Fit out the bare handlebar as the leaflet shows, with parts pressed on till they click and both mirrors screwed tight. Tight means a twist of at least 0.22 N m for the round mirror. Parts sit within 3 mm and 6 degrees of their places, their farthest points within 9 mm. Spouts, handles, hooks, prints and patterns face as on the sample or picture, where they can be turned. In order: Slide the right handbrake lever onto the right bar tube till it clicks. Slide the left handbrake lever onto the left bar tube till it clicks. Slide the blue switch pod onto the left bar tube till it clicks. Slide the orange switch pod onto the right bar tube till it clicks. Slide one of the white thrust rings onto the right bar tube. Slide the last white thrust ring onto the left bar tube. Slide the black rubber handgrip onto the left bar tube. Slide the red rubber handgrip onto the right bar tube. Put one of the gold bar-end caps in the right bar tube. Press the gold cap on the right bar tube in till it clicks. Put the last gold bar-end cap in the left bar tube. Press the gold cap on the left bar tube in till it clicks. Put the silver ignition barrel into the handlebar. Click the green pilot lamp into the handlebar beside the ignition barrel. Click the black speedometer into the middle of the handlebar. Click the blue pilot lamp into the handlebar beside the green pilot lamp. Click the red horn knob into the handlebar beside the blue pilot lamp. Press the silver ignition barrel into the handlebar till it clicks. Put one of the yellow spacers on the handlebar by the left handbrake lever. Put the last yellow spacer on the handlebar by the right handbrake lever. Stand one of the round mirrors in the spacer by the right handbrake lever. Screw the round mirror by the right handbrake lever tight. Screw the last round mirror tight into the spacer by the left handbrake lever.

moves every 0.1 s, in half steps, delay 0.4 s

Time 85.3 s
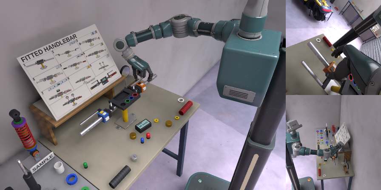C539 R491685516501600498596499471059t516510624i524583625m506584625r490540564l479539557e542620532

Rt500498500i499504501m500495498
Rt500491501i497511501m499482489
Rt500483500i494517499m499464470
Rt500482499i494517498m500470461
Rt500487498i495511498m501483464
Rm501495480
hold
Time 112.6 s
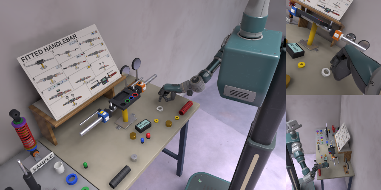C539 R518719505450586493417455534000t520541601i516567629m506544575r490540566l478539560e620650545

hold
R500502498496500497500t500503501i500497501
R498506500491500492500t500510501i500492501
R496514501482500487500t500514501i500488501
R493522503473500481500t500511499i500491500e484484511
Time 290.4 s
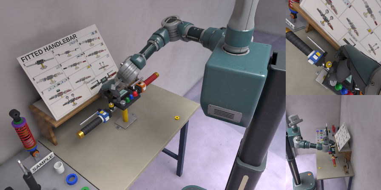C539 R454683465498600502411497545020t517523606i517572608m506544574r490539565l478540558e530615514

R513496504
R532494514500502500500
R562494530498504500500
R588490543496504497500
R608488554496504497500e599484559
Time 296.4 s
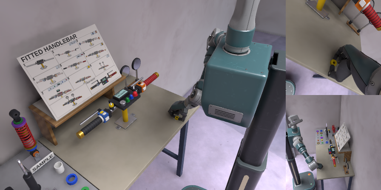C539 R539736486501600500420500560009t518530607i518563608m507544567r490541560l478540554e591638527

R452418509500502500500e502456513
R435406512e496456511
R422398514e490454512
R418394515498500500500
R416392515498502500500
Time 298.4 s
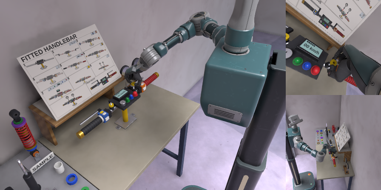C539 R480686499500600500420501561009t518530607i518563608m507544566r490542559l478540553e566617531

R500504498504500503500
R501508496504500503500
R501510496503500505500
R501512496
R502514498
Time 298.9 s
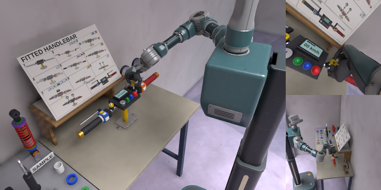C539 R480686499499600500420499561009t518530607i518563608m507544566r490542559l478540553e566617531

R500516498
R500516498
R501514496
R503510496
hold
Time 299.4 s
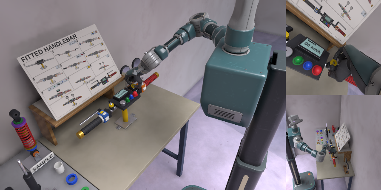C539 R480690499497600502421497561009t518530607i518563608m507544566r490542559l478540553e565619530

R500500498
hold
hold
Rt500501499i500496498
Rt500501500i500499500
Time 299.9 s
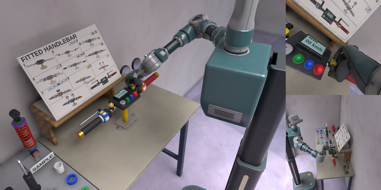C539 R480693499497600502421497561009t518530607i518563608m507544566r490542559l478540553e565620530

Rt500499500i500501500
R500498498500502500500t500498500i500501500
Rt500498500i500502500
R502498498t500497500i500502500
R504492499t499495500i499506499m500500501r500500501l500500501
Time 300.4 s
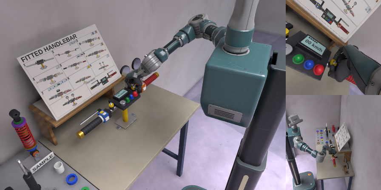C539 R480693499497600502421497561009t518529607i518564609m507544566r490542559l478540553e565620530

R508482499t499495500i499506499m500500504r500500503l500500502
R514466503m500500506r500500504
R518458503500498500500m500500505l500500502
R518462503m500500504r500500502
R512474502r500500502l500500502
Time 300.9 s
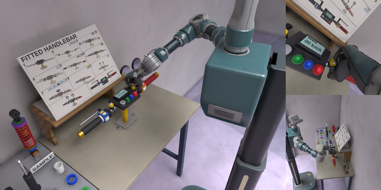C539 R481691499497600502421497561018t517523607i517570608m507544568r490542560l478540554e566620530

R506486501
Rr500500502
Rr500499501l501500501
Rr500499501
R500500498r500499501l501499502
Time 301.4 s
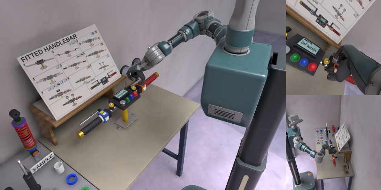C539 R484683501497600502421497561020t517522607i517571608m507544574r490542564l478540557e571616532

R498498510
R495496526500498500500
R491494547500496500500e524486504
R487492559e524484504
R488494553502496500500
R493496537
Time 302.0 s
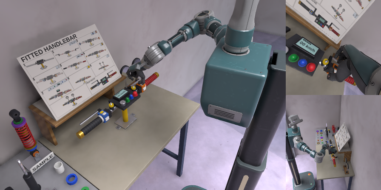C539 R483683503497600502420497560020t517522607i517571608m507544574r490540566l479539560e572616532

R497496518
R499496504
R500498498500500500500
hold
hold
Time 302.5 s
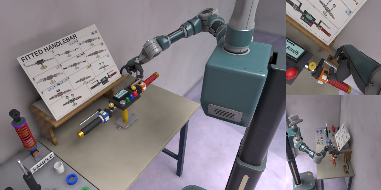C539 R481682515497600502419497558020t517522607i517571608m507544574r490540566l479539560e576614533

hold
Rt500498504i500504506m499500504r500500501
Rt501490513i500514515m499501521r500498512l500499504
Rt502477517i501526516m498522542r498508537l501500525
Rt498471511i504527508m498555543r497540553l497523545
Rt498478503i505516501m499553526r497566539l492558538
Rt497489499i503507499m500531507r499549516l492559516
Rt499496499m500516500r501523500l496538496
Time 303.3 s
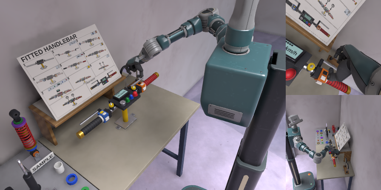C539 R481682515497600502419497558042t518510621i516589624m505547600r490538584l480537569e576614533

Rr500511498l500515494
Rt500502501i500499501m500502500r500505498l501504498
R497498504t500508501i500494501m500491500r500496499l501494503
R492496513500498500500t500512501i500489501m500489500r500490499l501491505
R479494535500496500500t500513501i500486501m500489500r500489500l500490504
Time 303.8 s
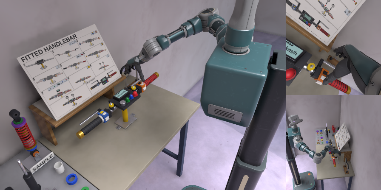C539 R481682515497600502419497558096t515488623i521605624m504603626r488600623l471600605e576614533

R469494557498494498500i500488500m500489500r500488500l500491503
R457492582498492498500i500489500m500488500r500488500l500491502
R445490598498490498500t500503498i500490499m500488499r500488500l500488501e474490497
R445488600500490498500t500508499i500489500m500488500r500488500l500488500e464488495
R451488589500490500500t500510500i500495500m500495500r500495500l500497500
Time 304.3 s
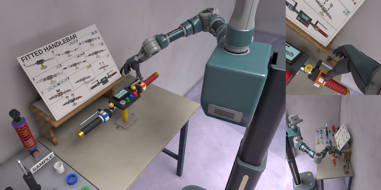C539 R478681520498600502418497556074t515502627i521591626m504592626r487593622l472592608e575613533

R464490565500494500500t500511500i500495500m500496500r500495500l500497500
R478492543500496500500t500502500i500498500
R488494520t500510499i500492499m500495499
Rt500503500i500498500m500499500
R500498498t500504500i500498500m500499500
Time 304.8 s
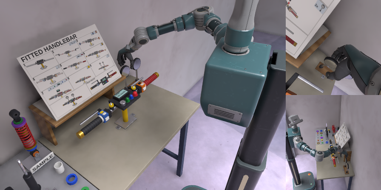C539 R466680544500600500413500549049t515513625i521577625m504576625r487577622l472578610e567611531

Ri500502500m500501500
Rm500501500
hold
hold
R503500496
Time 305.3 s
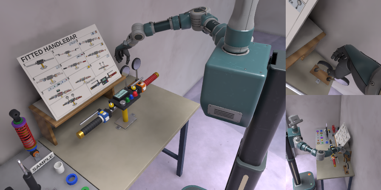C539 R463679548500600500412500548037t515520624i521572625m504573625r488574622l472576609e566612531

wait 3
R501504496
R501514496
R501528496
R503538496
R503540496
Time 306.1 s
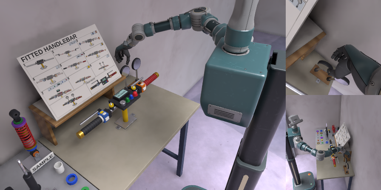C539 R463680548500600500412500548038t515520624i521573625m504573625r488574622l472576609e566612531

R501536496
R501532496
R501528496
R502520498e494504497
R502512498
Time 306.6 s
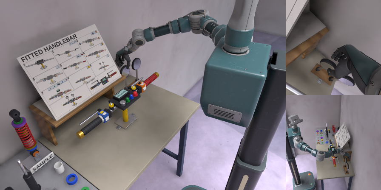C539 R463688548500600500412500548038t515520624i521573625m504573625r488574622l472576609e564616530

hold
hold
hold
R501498496
hold
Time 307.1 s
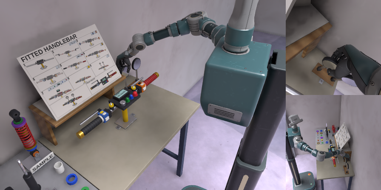C539 R464693548500600500412500548038t515520624i521573625m504573625r488574622l472576609e563617530

Rt500505500i500496500m500496500r500495500l500496500
hold
Rt500505500i500496500m500495500r500495500l500496500
Rt499504500i500496500m500496500r500495500l500495500
Rt499504500i500496500m500496500r500495500l500495500
Rt500504500i500496500m500496500r500495500l500495500
Rt500504500i500496500m500496500r500495500l500494500
Rt500504500i500496500m500496500r500495500l500494500
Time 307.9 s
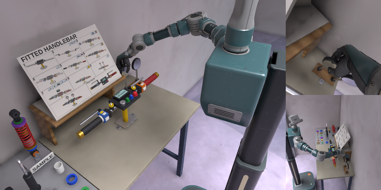C539 R463693548500600500412500548025t515527624i521567625m504567625r488566622l472569610e563617530

Rt500504500i500496500m500495500r500495500l501494500
Rt500504500i500496500m500495500r500495500l501494500
Rt500499500i500501500m500495500r500494500l500494500
Rt500505498i500498499m500499499r500498500l500499500
Rt501517494i500493497m500498498
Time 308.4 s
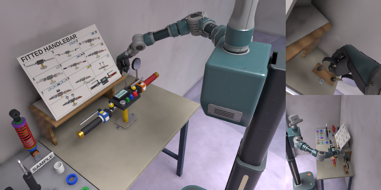C539 R463693548500600500412500548015t515532625i521562625m504561625r488559622l472561610e563617530

Rt502527490i500487496m500496498
Rt503528488i499485495m500493497r500497499
Rt502526489r501495498
Ri499484494
hold
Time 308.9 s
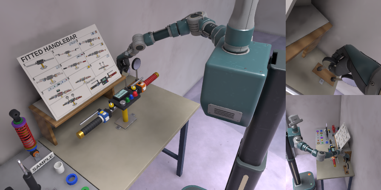C539 R463693548500600500412500548011t516535624i521562625m504559625r487557622l472558610e563617530

Rm501493497
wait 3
R500496498
hold
R501496496
hold
R503496496
R503492496
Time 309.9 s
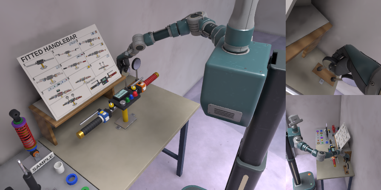C539 R463693548500600500412500548010t516535624i520562625m504559625r488556622l472558610e563617530

R503486496
R501474496t500525490
R501462496500498500500
R506442489502496500500
R513428476502492500500
R522414457502484502500
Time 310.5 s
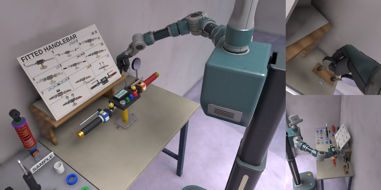C539 R464692548500600500412500548010t516535624i520562625m504559625r488556622l472558610e564616530

R531410441502476502500e549464511
R538408428502470502500
R541408418502466502500
R543408412502464502500
R541412408502462500500
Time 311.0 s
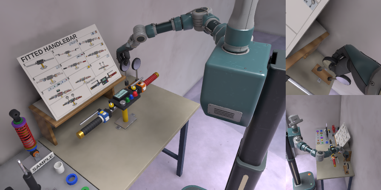C539 R466675543499600501409498541010t516535624i520562625m504559625r488556622l472558610e572609532

R536420401500458498500
R529430396498454498500
R521446396499452496500e496482499
R514462403497454493500e484484499
R509480420497464493500e478488498
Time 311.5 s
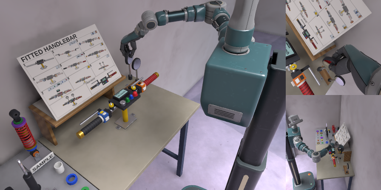C539 R476653522496600502401496511010t516535624i520562625m504559625r488556622l472558610e584603533

R506496444499474496500
R505504470498486498500
R504508489
R503506496
Rt499525490
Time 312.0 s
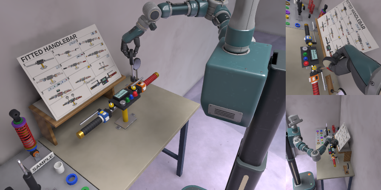C539 R480642499499600500403500475010t516535624i520562625m504559625r488556622l472558610e580600533

hold
hold
hold
R500500498500494500500
R498502498498490500500
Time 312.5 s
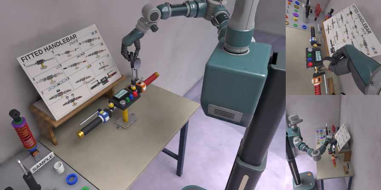C539 R481644497500600499404500471010t515535624i520562625m504559625r488556622l472558610e580601533

R498506498
R501506496500496500500
hold
hold
hold
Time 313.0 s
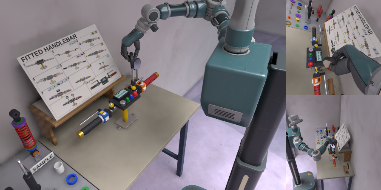C539 R480645497500600498406500467010t515535624i520562625m504559625r488556622l472558610e580601533

R501500496
hold
R501504496
R503506496
R503506496
R501504496
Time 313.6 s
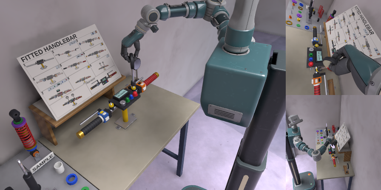C539 R480646497500600499406500466010t515535624i520562625m504559625r488556622l472558610e580602533

hold
hold
hold
R502500498
R502504498
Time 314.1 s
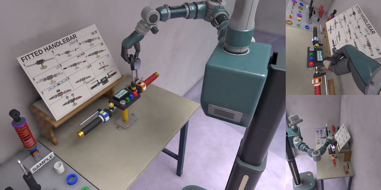C539 R480647497500600499406500466010t515535624i520562625m504559625r488556622l472558610e580602533

R503506496
R501506496
R503504496500502500500
R501502496500506500500t499524490i500483494r500495498
R501502496500514500500
R501500496500522500500
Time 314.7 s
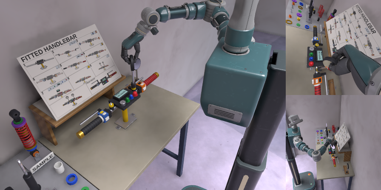C539 R480648497500600499406500466010t515535624i520562625m504559625r488556622l472558610e580602533

R501500496500530500500
R501498496500536500500
R501496496500538500500e498490500
R499494496500536500500
R501492496500530500500
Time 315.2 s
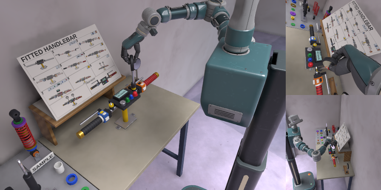C539 R480648497500600499402499480010t514535624i521561625m504559625r487557622l472558610e580602533

R501490496500522500500
hold
hold
hold
R501494496t500513496i499492498m500496499r501497499
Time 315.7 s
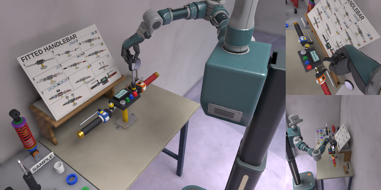C539 R480648497500600498400500508010t514535624i521561625m504559625r487557622l472558610e578600533

R501496496t500499500i500499500m500499500r500499500
R501498496500502500500i500501500m500501500r500501500l500501500
R501500494t500499499i500501499m500502499r500502500l500502500
R499500486t500499499i500502499m500502499r500502499l500503500
R494502477t500498500i500503500m500503500r500503499l500504500
R489502470502498500500t500492500i500509500m500508500r500510499l500511500
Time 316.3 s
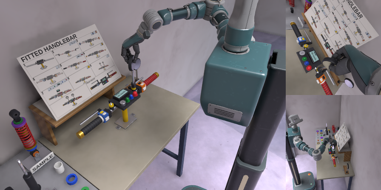C539 R480648497500600498401500510014t514532625i521562626m504561626r487558623l472558610e578600533

R487502471t501487500i500513500m500513500r500514500l501512500
R473500479500498500500t501484500i500516500m500516500r501516500l500516500e469494494
R457500492500496500500t500483500i500516500m500517500r501514500l500519499e463492493
R444498516t500482500i500517500m500517500r500516500l500519498e459494490
R444498539502496500500t500486500m500512500r500515500l500514497
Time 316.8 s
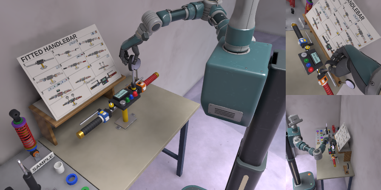C539 R477648492500600499400500509036t515522624i521574625m504572625r487571622l473572610e574600532

R468500561502496500500t499492500i500505500m500507500
R503500572500494500500t496497500
R544500559500494500500t491497499
R570502539502494500500t487492499
R567502510500492500500t487484497
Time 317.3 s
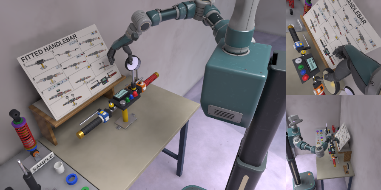C539 R466648497500600499400500506078t522500625i521593625m504592625r488592622l473593608e566599531

R539496489500492502500t496492498
R506498479500494500500t501501500
R496502479500494500500t504504501
R499502482500496500500
R506500477500496500500
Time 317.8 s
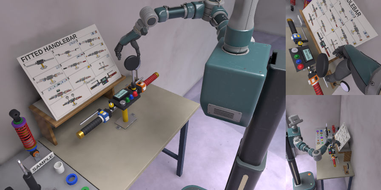C539 R478648505500600499400500501082t511496623i521593625m504593625r488593622l473593608e579601533

R506500458502496500500t505506501
R494500444502496500500t506507501e480490498
R467500437t507508502
R437500446t504510501
R422500482t500512501
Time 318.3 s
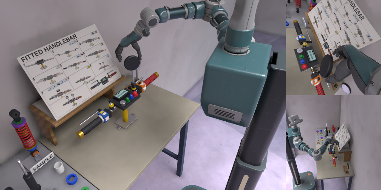C539 R477648500500600500400500497083t511495623i521593625m504593625r488593622l473593608e577601533

R427500523t498509501
R461498558500500502500t498506501
R501496571t497503500e527502507
R542496561t496501500
R568498531t495497500
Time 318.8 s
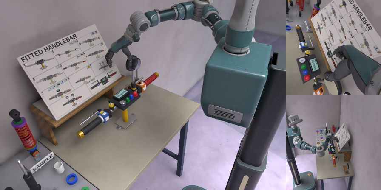C539 R463648493501600500400501496075t519503625i521593625m504593625r488593622l473594608e562599530

R574500485t496495500
R558500448t498494499
R518500424t500494499
R477500425t502495499
R442500451t503496500e431492487
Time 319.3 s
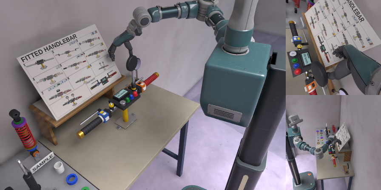C539 R472648504500600500400500496072t513506625i521593625m504593625r488593622l473594608e574601532

R425498488t504499500e435492486
R439498534t504501500e465498492
R466498563t502504500e496504499
R511500571t500504501e533506508
R548500558t497503501
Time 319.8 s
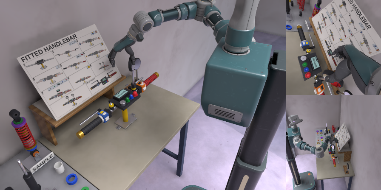C539 R466648491500600500400500496082t514496624i521593625m504593625r488593622l473594608e563599530

R574500520
R575496477t497499500
R546498437t499498499
R509500420t500497499
R464500430
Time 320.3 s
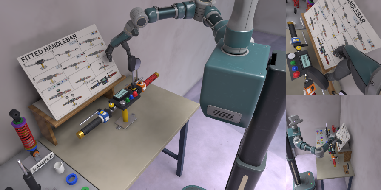C539 R469648505500600500400500496075t515503625i521593625m504593625r488593622l473594608e572600532

R437500458t503498500
R430500503e445494488
R443498542t502502501e471496493
R480498567t501504501
R520500571t499504501
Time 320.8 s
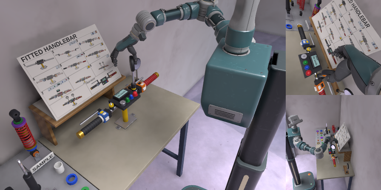C539 R469648491500600500400500496080t514498624i521593625m504593625r488593622l473594608e566600531

R556500547t497503500
R577500512
R567498466t498498499
R543498433t499497499
R507498426t500496500e482488497
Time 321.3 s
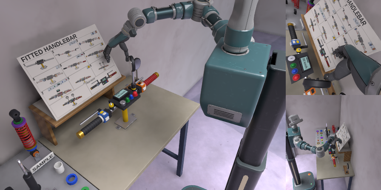C539 R466648504500600500400500496075t516503625i521593625m504593625r488593622l473594608e569601531

R483500440t502497500
R478500465
R487500483t503501500
Rt503502500
R499498496
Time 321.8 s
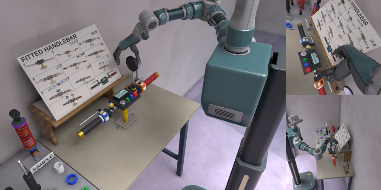C539 R474648492500600500400500496079t512499624i521593625m504593625r488593622l473594608e571599532

R499498496t503503501
hold
Rt502504501
hold
Rt502504501
